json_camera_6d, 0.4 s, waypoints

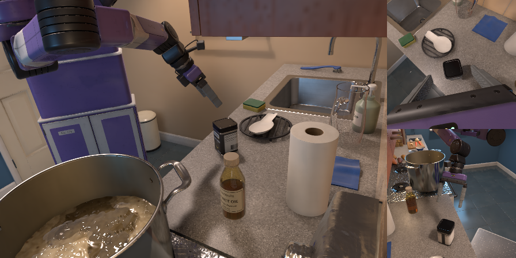R 60 -109 970, 58 61 53, 35 41 -85, 102. Camera 588, -10 -88 -46
{"arm": {"position": [0.060, -0.109, 0.970], "rotation": [0.736, -0.677, -0.023, 0.347, 0.406, -0.845], "gripper": 0.102}}

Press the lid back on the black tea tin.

{"done": true}
